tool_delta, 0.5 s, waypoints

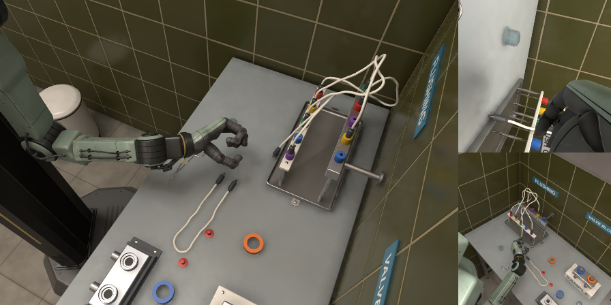R 46 799 530, 88 41 -26, 32 -8 94, 16, tips 22 32 129, 23 81 131, 8 52 89, -13 48 79. Base. Camera 1770, 0 83 55, 100 0 0

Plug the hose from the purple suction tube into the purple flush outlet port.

R517587587516528463501t500501500i500499500m500500499r500500500 B500500500
